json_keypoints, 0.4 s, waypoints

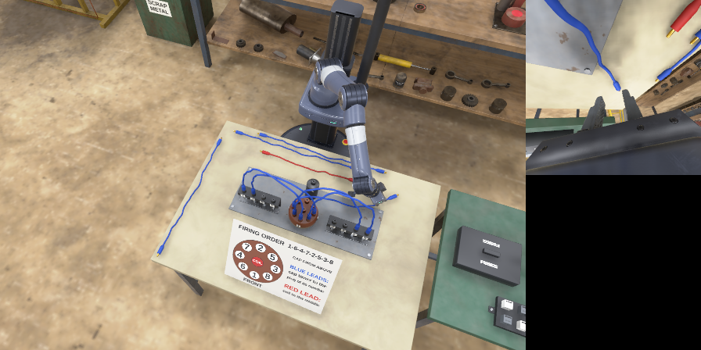R 510 394 96, -37 43 -82, -76 -65 1, 34. Base. Camera 1329 211 1529, -45 -20 -87, -37 93 -3
{"arm": {"points": [555.1, 342.4, 194.7, 531.0, 411.7, 95.9, 489.6, 376.5, 96.3]}, "base": [0.0, 0.0, 0.000]}

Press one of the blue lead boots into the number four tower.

{"arm": {"points": [545.8, 352.2, 175.0, 515.7, 426.1, 81.4, 475.2, 389.9, 81.6]}, "base": [0.1, 0.2, 0.000]}
